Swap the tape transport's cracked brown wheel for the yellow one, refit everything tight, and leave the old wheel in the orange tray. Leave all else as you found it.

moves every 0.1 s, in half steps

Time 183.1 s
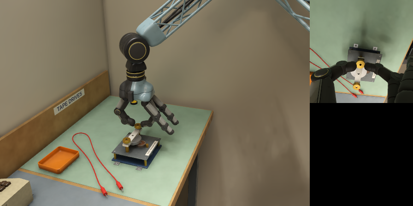C526 R484629477500600500596500473018t500476658i530624657m500518660r470620661e580499499

Ri500493506r500499501
Rt500504499i500492506r500499501
Ri500493505
Ri500494504r500499500
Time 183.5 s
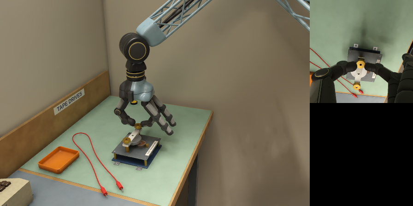C526 R484629477500600500596500473018t500477658i530615665m500518660r470618663e580499499

Ri500496503m500495498
hold
Rr500495503
hold
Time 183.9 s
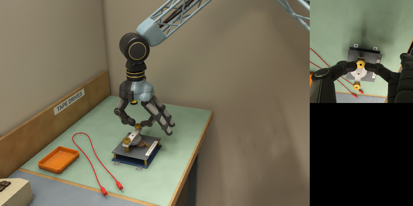C526 R484629477500600500596500473018t500477658i530612667m500518660r470614665e580499499

hold
R500494500
R500490500
R500484500
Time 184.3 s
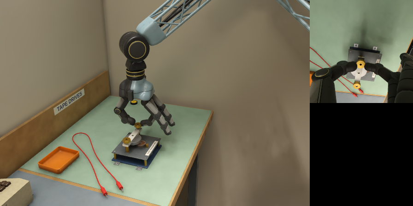C526 R484628477500600500596500473018t500477658i530612667m500518660r470612667e580499499

R501480502t500504498i500498502m500494497r500498502
R499472503500512500500t500505498i500496503m500493497r500496503
R495468504500530500500i500495503m500492497r500494504
R490476508499560498500t500506497i500497502m500491496r500494504e495480481
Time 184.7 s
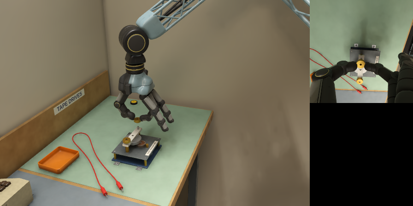C526 R483622478500600500592500461017t500477658i530608670m500518660r470608670e581495497

R487488511499586498500i500496502m500490496r500494504e486482475
R486498514499600498500t500507497i500495503m500489495r500494503
R485498512499604498500
R485498512499604498500t500508496i500494503r500496502
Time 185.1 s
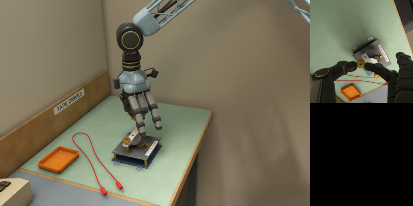C526 R481621480501600498546498411017t500477658i530603672m500518660r470601673e578492491

R484500515499606498500i500495503m500489494r500495503
R485500516500608500500
R485498516500608500500i500495502r500495502e479484467
R485498516500608500500i500498501r500498501e479486467
